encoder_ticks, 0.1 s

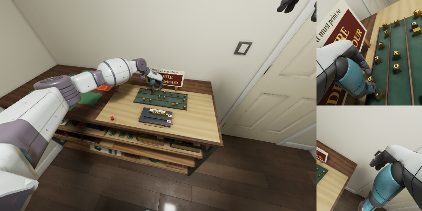R joints 114 56 -55 108 -102 105 -134, 631 -290 582, 0 0 -100, 100 0 0, 119, tips 21 -14 152, 30 130 154, 6 130 155. L joints 85 38 -78 70 97 -50 -39, 854 170 51, 4 -1 -100, -50 87 -3, 11, tips 21 -36 153, 23 -80 155, 9 -54 93. Torso joints 530. Base. Head 12 47. Camera 154 15 626, 66 14 -74, 20 -98 0
3340,2688,1426,3280,891,3240,519,119,21,-14,152,30,130,154,6,130,155,3014,2480,1155,2841,3150,1481,1607,11,21,-36,153,23,-80,155,9,-54,93,530,0,0,2048,2181,2587

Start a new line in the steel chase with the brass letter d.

3339,2688,1425,3279,891,3238,518,119,21,-14,152,30,130,154,6,130,155,3010,2478,1155,2840,3148,1484,1606,11,21,-36,153,23,-79,155,9,-54,93,531,0,0,2048,2181,2586
